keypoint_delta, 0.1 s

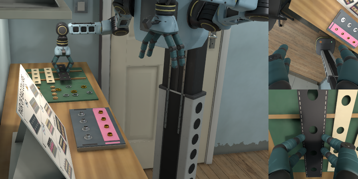R -360 586 1895, 0 100 0, -96 0 -28, 36, tips 19 -26 131, 19 26 130, -19 26 130, -19 -26 131. L 98 284 1085, 0 100 0, -72 0 69, 112, tips 19 66 131, 19 -66 131, -19 -66 131, -19 66 131. Base. Camera 1494, 2 34 94, 100 -5 0

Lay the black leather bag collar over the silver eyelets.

R500478445487499497515499505t500515495i500476492m500477492r500523492 L501500500499500500499500500 B500500500
